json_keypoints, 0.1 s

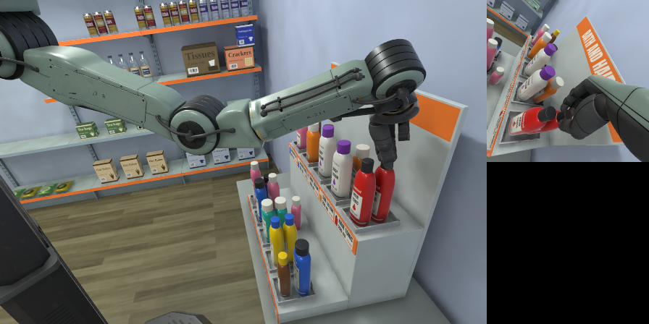R 546 -603 422, 11 -21 -97, 94 34 3, 16, tips 20 37 148, 31 72 150, 9 72 150, -14 51 67. Base. Camera -33 -722 748, 60 62 -50, 66 -74 -12
{"arm": {"points": [533.2, -577.3, 538.3, 529.5, -608.6, 421.2, 563.2, -596.4, 422.3], "thumb": [19.8, 36.9, 148.4], "index": [31.4, 72.2, 150.4], "middle": [8.7, 71.6, 149.7], "ring": [-14.2, 51.2, 67.1]}, "base": [0.0, 0.0, 0.000]}

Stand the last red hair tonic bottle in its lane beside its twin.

{"arm": {"points": [533.9, -577.9, 536.5, 537.1, -606.6, 419.5, 556.5, -599.6, 420.2], "thumb": [22.8, 66.0, 137.4], "index": [27.5, 54.0, 143.4], "middle": [7.2, 58.0, 143.1], "ring": [-14.3, 51.3, 67.0]}, "base": [-0.2, 0.0, -0.001]}
